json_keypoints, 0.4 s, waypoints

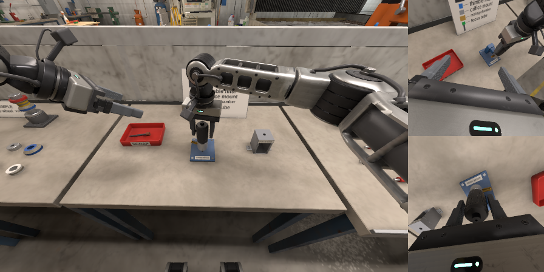R 465 4 127, 0 0 -100, 21 98 0, 52. L 439 206 258, 53 -51 -67, -69 -72 0, 110. Base. Head 0 45. Camera 121 0 453, 71 0 -71, 0 -100 0
{"right": {"points": [465.0, 4.4, 246.9, 458.0, -30.8, 126.9, 472.9, 39.4, 126.9]}, "left": {"points": [374.4, 267.9, 338.2, 393.5, 159.4, 257.7, 483.6, 253.1, 257.6]}, "base": [0.0, 0.0, 0.000], "head": [-0.002, 0.783]}

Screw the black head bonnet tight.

{"right": {"points": [465.0, 4.3, 246.9, 466.5, -11.5, 126.9, 464.3, 20.2, 126.9]}}
